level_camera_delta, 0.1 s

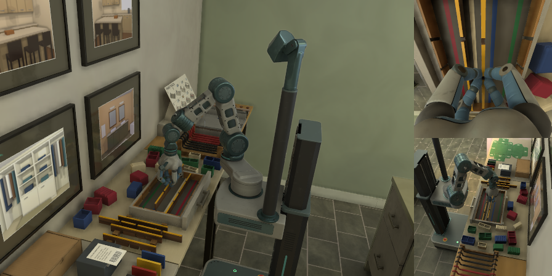R -115 877 1402, 0 100 3, -49 -2 87, 7, tips 0 -12 156, 14 0 156, 0 14 156, -12 0 156. Base. Camera 1749, 3 41 91, 100 -7 0

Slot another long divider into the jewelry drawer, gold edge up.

R500503500501500499493t500522486i465500473m501465473r534500473 B500500500
